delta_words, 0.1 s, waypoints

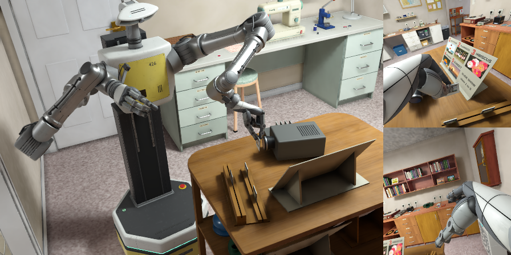R -176 543 1073, 85 46 -26, -5 -43 -90, 104, tips 9 -10 133, 25 112 135, 7 113 135, -11 113 131. L 186 749 1169, 13 90 -42, -98 6 -17, 0, tips 18 -44 134, 18 -58 135, 7 -48 68, -11 -46 60. Base. Camera 955, -4 51 86, 100 8 0

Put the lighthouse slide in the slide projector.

R right 1 tipaway 0 L right 32 up 1 away 45 ccw 1t501489497i502510496m500500500r500501501 B501499500
